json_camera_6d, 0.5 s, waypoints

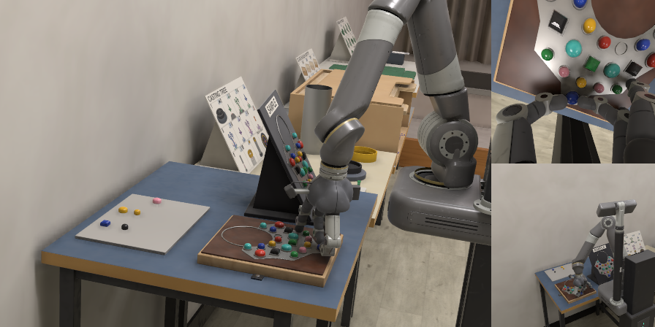R 171 187 1669, -9 92 37, -14 -38 91, 15, tips 0 -21 156, 30 101 174, 0 17 159, -30 101 173. Camera 1525, 8 -95 -29
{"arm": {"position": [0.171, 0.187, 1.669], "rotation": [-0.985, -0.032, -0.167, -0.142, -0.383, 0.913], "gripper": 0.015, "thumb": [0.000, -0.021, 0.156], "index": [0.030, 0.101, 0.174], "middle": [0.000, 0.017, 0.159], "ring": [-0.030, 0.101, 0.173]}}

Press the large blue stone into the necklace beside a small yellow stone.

{"arm": {"position": [0.148, 0.163, 1.674], "rotation": [-0.986, -0.030, -0.165, -0.141, -0.379, 0.915], "gripper": 0.021, "thumb": [0.000, -0.025, 0.157], "index": [0.030, 0.102, 0.172], "middle": [0.000, 0.020, 0.160], "ring": [-0.030, 0.101, 0.173]}}
